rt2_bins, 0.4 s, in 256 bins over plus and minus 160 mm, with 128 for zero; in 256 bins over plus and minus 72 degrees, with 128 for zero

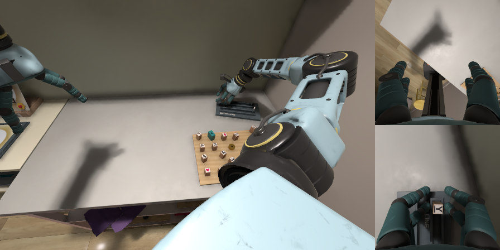R 397 -642 847, 45 17 -88, 53 -84 11, 26, tips 19 -21 131, 19 21 131, -19 21 131, -19 -22 131. L 513 -30 1122, 0 0 -100, 0 -100 0, 112, tips 19 66 131, 19 -66 131, -19 -66 131, -19 66 131. Base. Camera 106 -60 1355, 44 -48 -76, -74 -68 0

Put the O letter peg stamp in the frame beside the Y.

0 122 130 154 138 133 144 196 128 128 128 128 128 128 128 128 128 128 129 128 128 128 128 128 128 128 0 128 128 128 128 128 128 128 128 128 128 128 128 128 128 128
